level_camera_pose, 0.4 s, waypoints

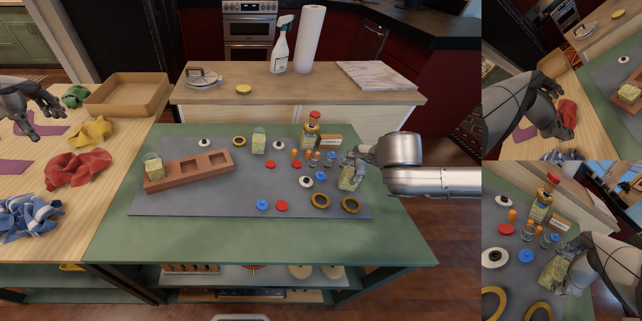R 372 512 437, 0 100 0, 29 0 96, 53, tips 13 15 134, 25 84 135, 6 84 135, -11 84 131. L -480 294 411, -1 100 0, 10 0 -100, 78, tips 11 -4 134, 25 -97 136, 7 -98 135, -11 -98 131. Base. Head 0 46. Camera 600, 0 72 69, 100 0 0
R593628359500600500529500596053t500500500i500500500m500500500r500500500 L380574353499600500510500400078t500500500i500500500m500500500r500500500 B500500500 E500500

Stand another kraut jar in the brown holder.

R593618359500600500529500596038t501522496i499488498m500494499r500497500 L380573352499600500510500400078t500499500
